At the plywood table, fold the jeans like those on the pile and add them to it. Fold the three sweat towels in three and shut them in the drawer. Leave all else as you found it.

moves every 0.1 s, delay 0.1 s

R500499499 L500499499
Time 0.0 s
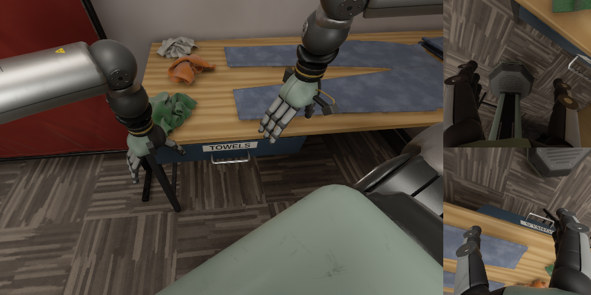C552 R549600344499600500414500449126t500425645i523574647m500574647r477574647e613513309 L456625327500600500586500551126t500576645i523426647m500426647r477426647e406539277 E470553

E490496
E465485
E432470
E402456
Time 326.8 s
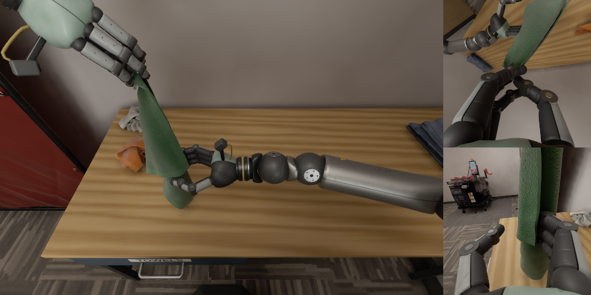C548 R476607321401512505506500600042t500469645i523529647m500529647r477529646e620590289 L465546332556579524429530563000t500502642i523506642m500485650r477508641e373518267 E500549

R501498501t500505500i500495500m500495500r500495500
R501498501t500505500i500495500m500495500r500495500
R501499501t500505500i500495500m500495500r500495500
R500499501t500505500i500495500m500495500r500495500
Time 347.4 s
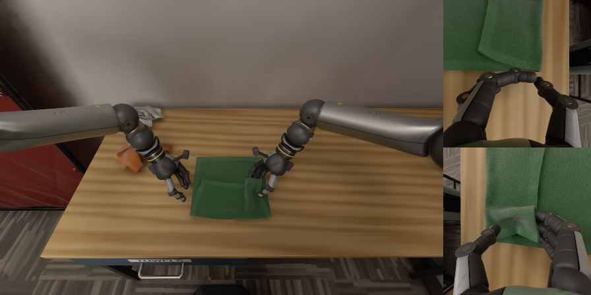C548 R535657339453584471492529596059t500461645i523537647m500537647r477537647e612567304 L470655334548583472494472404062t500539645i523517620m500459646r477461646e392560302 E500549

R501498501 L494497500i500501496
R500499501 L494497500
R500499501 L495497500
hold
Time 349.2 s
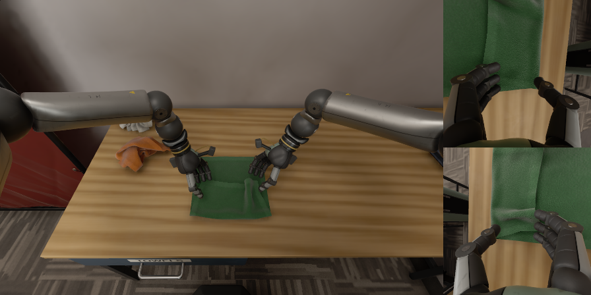C548 R535649339451583471492528596059t500461645i523538647m500538647r477537647e613564303 L487651335534589471495471404060t500539645i523463646m500462646r477462647e408556312 E500549

R492509484 L514510499
R495513490 L508511499
R498515496 L503509499
R499512499 L501507499
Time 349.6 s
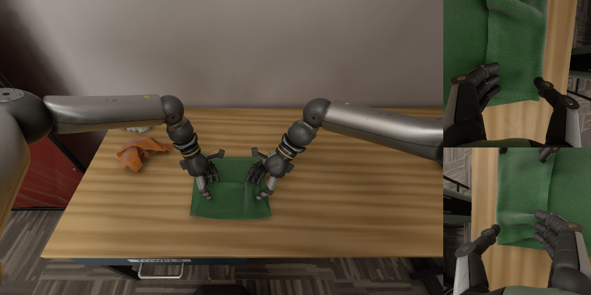C548 R532652333451583471492529595059t500461645i523538647m500538647r477537647e615568301 L493655335534589471495471405060t500539645i523463646m500462646r477462647e413559314 E500549

R500508499 L500505499
R500504499
L500500499
hold
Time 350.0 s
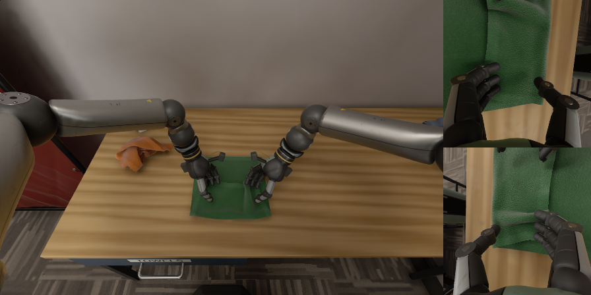C548 R532657333451582471492529595059t500461645i523538647m500538647r477537647e614570301 L493658335534589471495471404060t500539645i523463646m500462646r477462647e414561314 E500549

L500499499500500501500
hold
hold
hold
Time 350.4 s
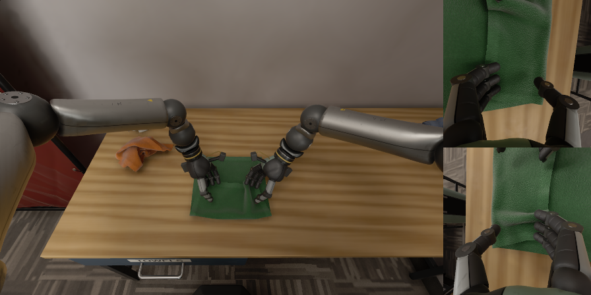C548 R532657334451582471492529596059t500461645i523538647m500538647r477537647e614570301 L493657335533590471495471404060t500539645i523463646m500462646r477462647e414561315 E500549

L499500499
hold
R499500499 L500501498
L501501498
L501501498
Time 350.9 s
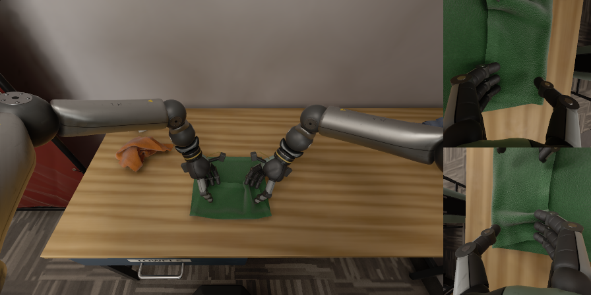C548 R532657334451582471492529596059t500461645i523538647m500538647r477537647e614570301 L493658335533590471495471404060t500539645i523463646m500462646r477462647e414561315 E500549

hold
L500501498
R499500498
hold
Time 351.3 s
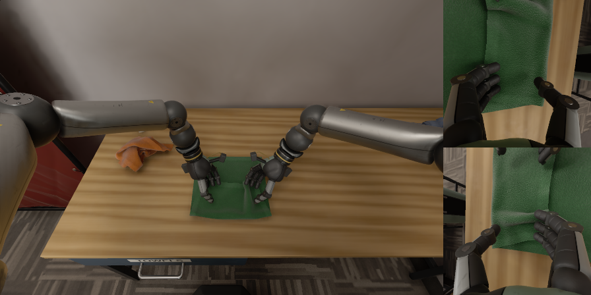C548 R532657334451582471492528596059t500461645i523538647m500538647r477537647e614570301 L494659335533590471495471404060t500539645i523463646m500462646r477462647e415562315 E500549

hold
R500499499
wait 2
R499500499
R499502499 L499500499
R500503499 L498501498
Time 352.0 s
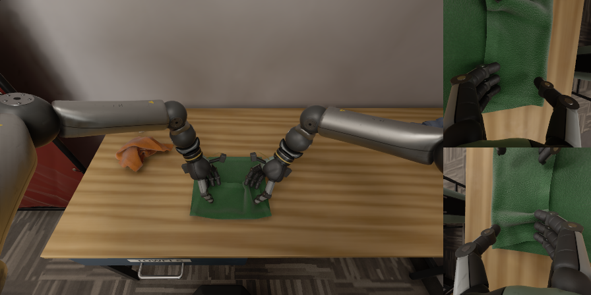C548 R532657333451582471492528596059t500461645i523538647m500538647r477537647e614570301 L494659334533590471495471404060t500539645i523463646m500462646r477462647e415562315 E500549

R501502499 L496501497
R503501499 L494500497
R504500499 L492500497
R505500499 L492500497
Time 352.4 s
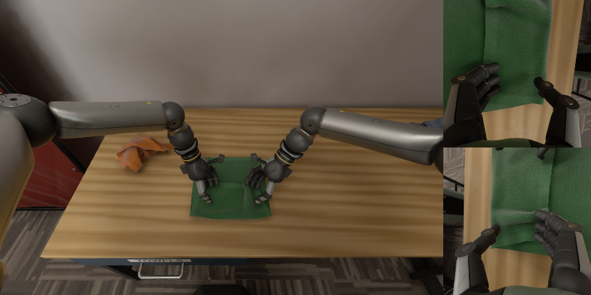C548 R533658334451582471492528596059t500461645i523538647m500538647r477537647e614570301 L492659334533590471495471404060t500539645i523463646m500462646r477462646e413562314 E500549

R505500499 L493500496
R505500499r500501500 L493500496
R505500499 L493500497
R505500499 L492500497
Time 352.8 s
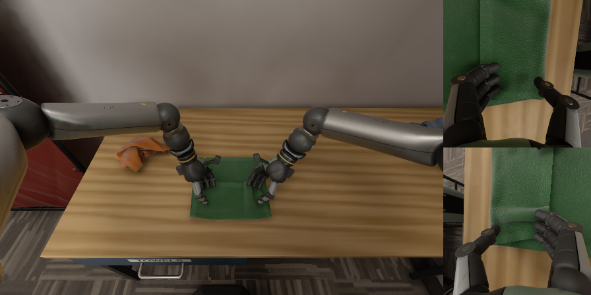C548 R535658333451582471492528596059t500461645i523538647m500538647r477537647e615570301 L489659333533590471495471404060t500539645i523463646m500462646r477462646e411562313 E500549

R504500499 L492500497
R504499499 L494500497
R504499499r500502500 L495500497
L496500497
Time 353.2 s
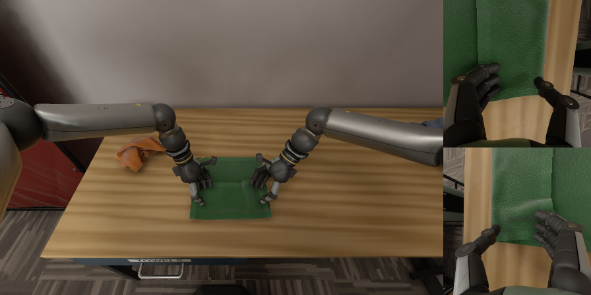C548 R537658334451583471492528596059t500461645i523538647m500538647r477537647e616570300 L486659332533590471495471404060t500539645i523463646m500462646r477462646e408562312 E500549

R501500499 L497500498
R501500499 L498500499
Lr500499501
hold
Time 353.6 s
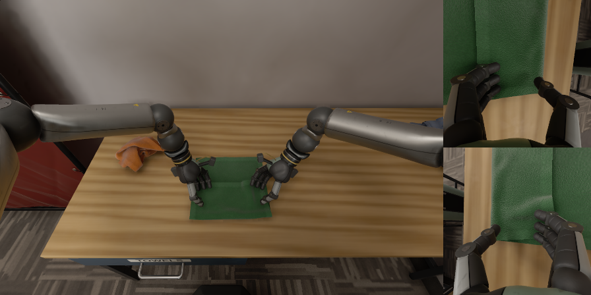C548 R537658333451583471492528596059t500461645i523538647m500538647r477537646e616570300 L485659332533590471495471404060t500539645i523463646m500462646r477463647e407562312 E500549

hold
R501500499 L498500499
R503500498
R504499498 L498500499
R504499498 L498500499r500499500
R502500498
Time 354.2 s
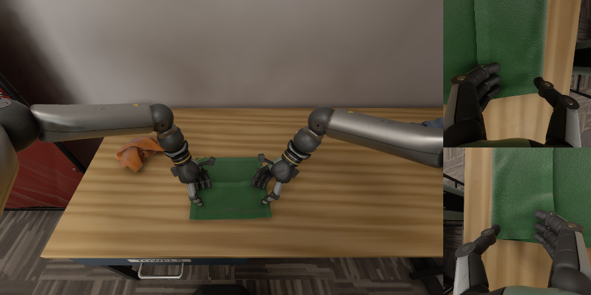C548 R538658333451583471492528596059t500461645i523538647m500538647r477538646e617570299 L485659332534590471494471404060t500539645i523463646m500462646r477463647e407561312 E500549

hold
hold
R500492499t500502500i500498500m500498500r500499501 L498493499t500498500i500502500m500502500r500502500
R499486500t500505500i500495500m500495500r500495501 L498486501t500495500i500505500m500505500r500505500
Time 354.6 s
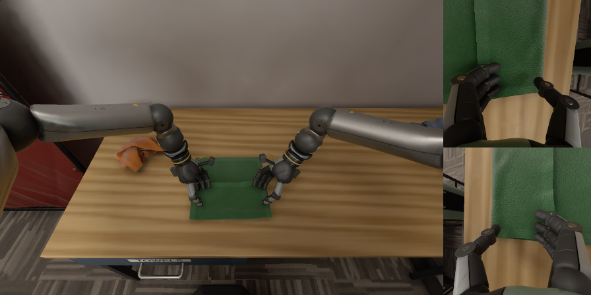C548 R539658333451583471492528596059t500461645i523538647m500538647r477538646e618570299 L485659331533590471495471404060t500539645i523463646m500462646r477462647e407561311 E500549

R498484508501502496500t500509500i500491500m500491500r500491500 L500484508502498502500t500491500i500508500m500508500r500509500
R497486517502503492500t500505500i500495500m500495500r500489500 L500486517503496505500t500493500i500505500m500510500r500505500
R496491525503504489500t500505500i500494500m500495500r500494500 L500491525503495508500i500505500m500505500r500506500e522486511
R496496529504504487500t500502500i500499500m500499500r500499500 L500496530504495510500t500495500i500505500m500505500r500505500
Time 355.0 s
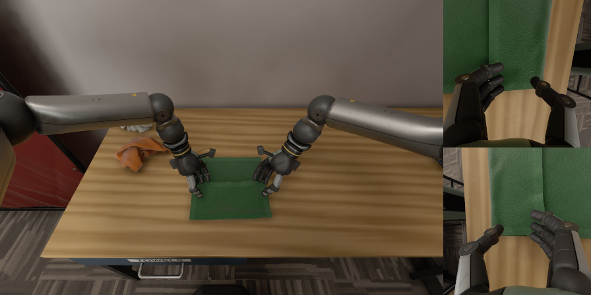C548 R539652339457587475497527596047t500467645i523531647m500531647r477529647e616566301 L484653337530592475500473404044t500533645i523469646m500470647r477469647e407558312 E500549

R497498530505504486500t500508498i500496499m500496499r500498499 L500498531505495510500t500494499i500503500m500502500r500504499
R496498530505505485500t500502500i500498500m500498500r500498500e465486522 L500498530505494510500t500499500i500501500m500501500
R496497530505505485500t500503499i500498499r500498499 L500497530505494509500t500498500i500501500m500501500r500502500
R496498530504505486500t500510498i500494499m500494499r500494499e458486520 L499497530505495509500t500491498i500505499m500505499r500505499
